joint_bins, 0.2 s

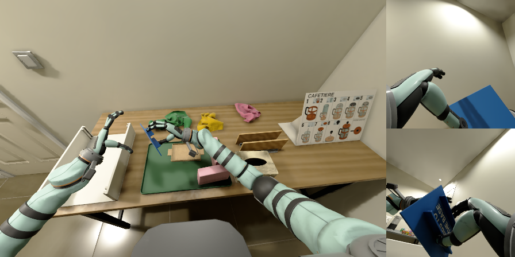R joints 38 12 -36 80 147 -46 -61, 444 126 1052, -13 94 -31, 35 34 88, 51, tips 13 8 105, 17 72 106, 3 72 105. L joints -3 51 -10 128 -27 1 122, 426 197 1104, 46 -85 -25, -72 -19 -67, 81, tips 13 31 90, 18 -110 90, 3 -110 91. Torso joints 314. Base. Head -4 43. Camera 105 -4 1444, 69 -5 -73, -7 -100 1

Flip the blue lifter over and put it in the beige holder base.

125 130 122 143 123 173 146 116 128 128 128 128 128 128 128 128 128 130 127 125 127 128 126 128 255 128 128 128 128 128 128 128 128 128 129 128 128 128 128 128
